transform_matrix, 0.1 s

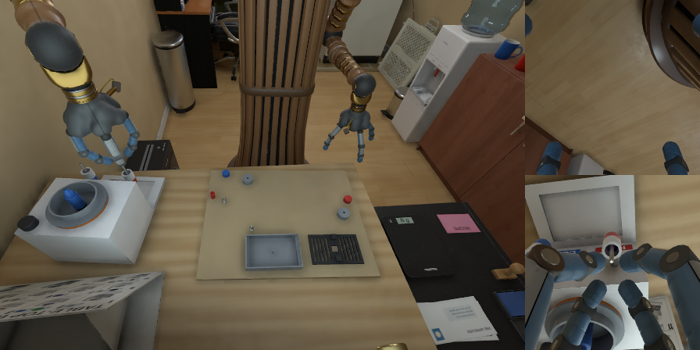R 555 -485 1003, 0 -1 -100, 80 59 0, 27, tips 0 -24 179, 24 0 178, 0 23 179, -23 0 179. L 201 323 752, 0 11 -99, 20 -97 -10, 195, tips 0 110 179, 110 0 179, 0 -110 179, -110 0 179. Base. Camera 1036 -111 1492, -65 4 -76, 1 100 4
right matrix: -0.595 0.804 0.002 0.555 0.804 0.595 -0.006 -0.485 -0.006 -0.002 -1.000 1.003; gripper: 0.027; thumb: 0.000 -0.024 0.179; index: 0.024 0.000 0.178; middle: 0.000 0.023 0.179; ring: -0.023 0.000 0.179
left matrix: 0.979 0.204 -0.003 0.201 0.203 -0.973 0.106 0.323 0.019 -0.105 -0.994 0.752; gripper: 0.195; thumb: 0.000 0.110 0.179; index: 0.110 0.000 0.179; middle: 0.000 -0.110 0.179; ring: -0.110 0.000 0.179
base: 0.000 0.000 0.000

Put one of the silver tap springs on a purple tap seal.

right matrix: -0.559 0.829 0.001 0.556 0.829 0.559 0.004 -0.434 0.003 0.003 -1.000 0.990; thumb: 0.000 -0.023 0.179; middle: 0.000 0.024 0.179
left matrix: 0.979 0.204 -0.002 0.201 0.203 -0.973 0.106 0.322 0.019 -0.104 -0.994 0.752
